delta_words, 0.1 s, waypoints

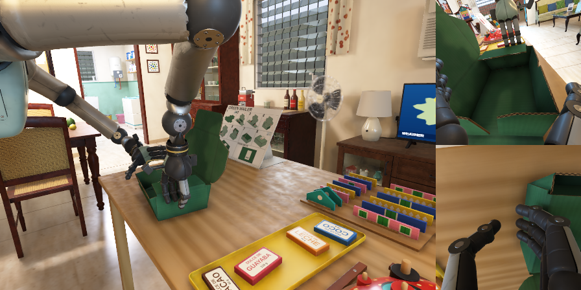R -127 330 665, -8 99 11, -55 -13 83, 22, tips 0 -21 145, 23 20 147, 0 19 147, -23 19 147. L -259 300 897, 55 11 -82, -81 30 -50, 126, tips 0 94 133, 23 -93 134, 0 -93 134, -23 -93 134. Base. Camera 411, -1 25 97, 100 4 0

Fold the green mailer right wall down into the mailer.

R left 1 tipaway 1 open 1t500500500i500500500m500501500r500500500 L right 9 down 10 away 6 ccw 2 tipleft 1t500502499i500499499m500499499r500499499 B500500500
